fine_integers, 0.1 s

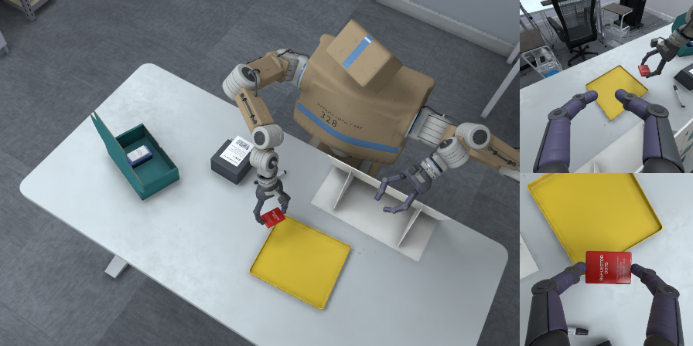R 509 -66 116, 19 32 -93, 86 -51 0, 64, tips 0 -37 146, 0 44 147. L 417 227 332, 68 -45 -57, -55 -83 0, 25, tips 0 21 146, 0 -20 146. Base. Camera 1229 188 1602, -48 -21 -85, -48 87 5
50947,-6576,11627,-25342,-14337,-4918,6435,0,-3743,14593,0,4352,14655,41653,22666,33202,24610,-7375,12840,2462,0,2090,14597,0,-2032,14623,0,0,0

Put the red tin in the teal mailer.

50895,-11756,11680,-26444,-12669,-5125,4961,0,-2263,14331,0,2116,14361,41658,22612,33208,24632,-7382,12839,2524,0,2175,14605,0,-2041,14618,0,0,0
